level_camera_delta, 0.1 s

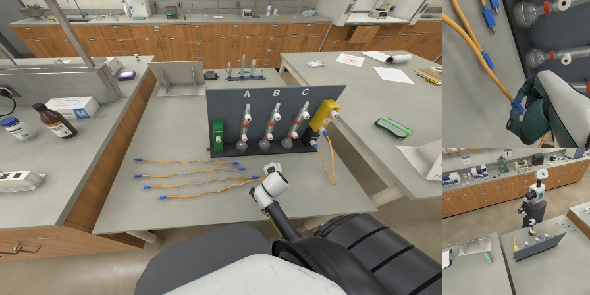R 274 667 368, 54 83 12, -21 0 98, 3, tips 18 33 106, 19 59 107, 6 43 66, -10 40 59, -21 40 53. Base. Head -19 49. Camera 708, 0 77 64, 100 0 0

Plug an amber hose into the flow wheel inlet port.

R500499500500500500497t500509495i501492496m500500498r500501499l500501498 B500500500 E500500
